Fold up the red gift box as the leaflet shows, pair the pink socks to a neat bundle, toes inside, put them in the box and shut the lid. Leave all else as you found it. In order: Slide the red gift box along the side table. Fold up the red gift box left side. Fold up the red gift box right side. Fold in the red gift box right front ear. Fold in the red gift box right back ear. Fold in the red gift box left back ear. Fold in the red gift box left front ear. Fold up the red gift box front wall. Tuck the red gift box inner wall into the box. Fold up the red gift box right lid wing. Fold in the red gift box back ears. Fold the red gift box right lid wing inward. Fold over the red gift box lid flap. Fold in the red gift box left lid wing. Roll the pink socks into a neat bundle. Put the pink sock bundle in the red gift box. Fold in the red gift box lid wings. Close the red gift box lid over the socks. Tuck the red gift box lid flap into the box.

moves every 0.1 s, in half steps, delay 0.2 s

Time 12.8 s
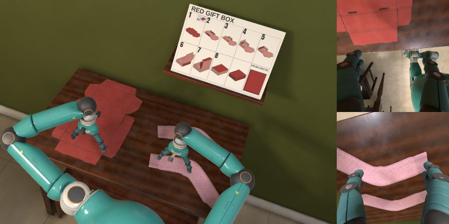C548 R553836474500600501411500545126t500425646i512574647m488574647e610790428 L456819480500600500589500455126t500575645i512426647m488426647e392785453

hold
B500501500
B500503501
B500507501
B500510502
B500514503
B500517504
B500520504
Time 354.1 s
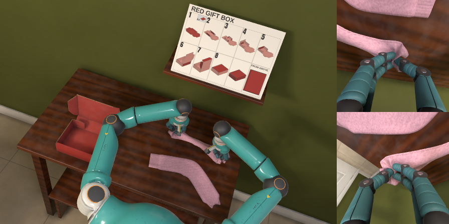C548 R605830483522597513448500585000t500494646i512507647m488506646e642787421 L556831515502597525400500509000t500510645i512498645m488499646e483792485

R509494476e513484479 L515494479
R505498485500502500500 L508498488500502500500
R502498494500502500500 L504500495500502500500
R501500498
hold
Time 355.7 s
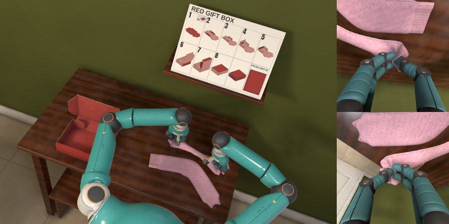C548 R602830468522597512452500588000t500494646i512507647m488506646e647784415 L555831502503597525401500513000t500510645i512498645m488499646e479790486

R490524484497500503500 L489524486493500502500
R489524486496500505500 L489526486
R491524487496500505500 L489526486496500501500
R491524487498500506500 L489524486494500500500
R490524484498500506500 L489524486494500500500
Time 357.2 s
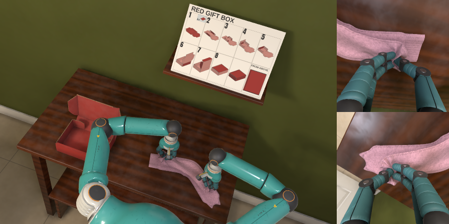C548 R594850456507600503452501588000t500494646i512507647m488506646e651793411 L546852490500600507401499513000t500510645i512498645m488499646e470802487

R499516498496500505500 L499516498494500500500
L500508500
hold
R500500500
hold
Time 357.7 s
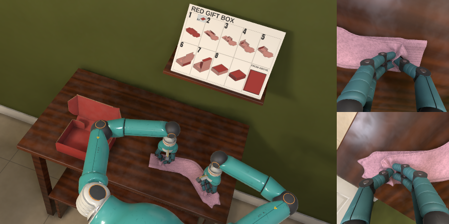C548 R593855455500600499452501588000t500494646i512507647m488506646e652797410 L545857489500600500401500513000t500510645i512498645m488499646e470805487

L498502499
R500504500
R500506500 L500504500
R500506500
R500504500 L500504500
R500504500
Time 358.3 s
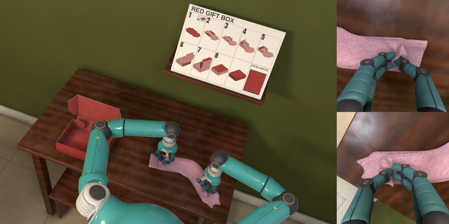C548 R593856455500600500452501588000t500494646i512507647m488506646e652797410 L545857489500600500401500513000t500510645i512498645m488499646e470806487

Rm500477487 L500502500
hold
R500500500
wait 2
Rt500532478i500476486
R501502498t500519487i500487492m500489493 L498502499t500483490i500509494m500510493
R502502494t500492498i500510499m500511500 L496502501t500507499i500485501m500485500
R504500495t500474500i500524500m500525501 L493502502t500524501i500469501m500473501
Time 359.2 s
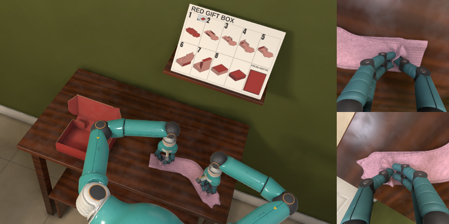C548 R593856455500600500452501588000t500494646i512507647m488506646e652797410 L545857489500600500401500513000t500510645i512498645m488498646e470806487

R504500495t500469500i500529500m500530501 L494500500t500528502i500468502m500466501
R504500495t500474501i500525501m500524501 L494498500t500523501i500475500m500473500
R502500494t500489500i500512500m500511500 L494500500t500510500i500485499
R501500496t500497500i500503500 L496500501t500502500i500493500m500494500
R503500497 L496500501i500499500m500500501
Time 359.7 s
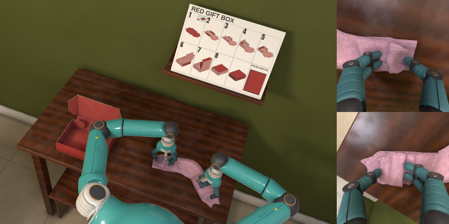C548 R594856453500600500452501588053t500464646i512535646m488534646e653797409 L543857489500600500401500513053t500536645i512466646m488466646e468806487

R504500495 L494500500i500502501
R502502494 L494502500m500502500
R502502494 L495502503
R504502495 L495502503i500501500
R504502495 L494502500
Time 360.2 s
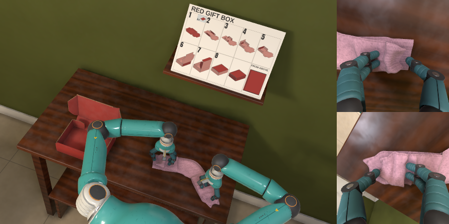C548 R594856452500600500452500588055t500463646i512536646m488536647e653797408 L542858489500600500401500513056t500537646i512464647m488464647e467806486

R504502495 L494502500i500501500
R504500495 L494502500
R504502495 L494502500
L494502500
R502502494 L493502502
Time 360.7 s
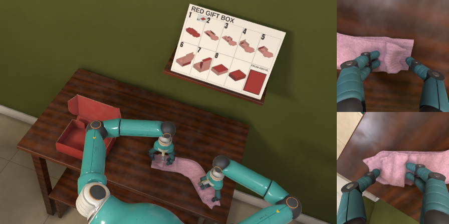C548 R595857451500600500452500588056t500463646i512536646m488536647e654797406 L540858490500600500401500513056t500537646i512464647m488464646e465806486

R504500495 L493502502
R504502495m500499500 L496502501i500501500
hold
Lm500501500
hold
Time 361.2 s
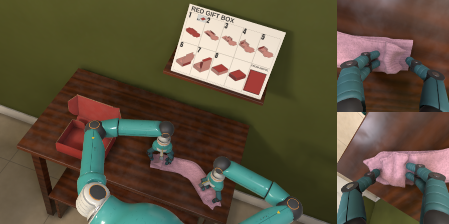C548 R596857450500600500452500588056t500463646i512536646m488536647e655797405 L539858490500600500401500513056t500537646i512464647m488464646e464806486

Ri500499501 Li500502499
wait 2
Li500501500
Ri500498500m500498500
L498502499
R500504500 L498504499i500500501m500502501
R500506500i500498499 L500506500
hold
R501506498
Ri500499500 Lm500501500
L498508501
hold
Li500499501
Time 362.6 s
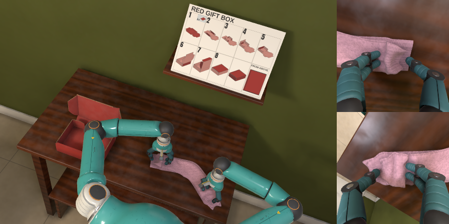C548 R595857450500600500452500588055t500463646i512535646m488535646e655797405 L539858490501600500401501513055t500537646i512466647m488465647e463806486

Lm500501500
hold
R500506500t500505500i500495500m500495500 L500506500t500495500i500505500m500506500
R499506502 L502506501m500505500
R499506504t500505500 L504506499t500495500i500505500m500505500
R499506504t500505499i500495500m500495500 L504506499t500495500i500505500m500505500
R499506504t500506499m500495500 L506506500t500495500i500505500m500505500
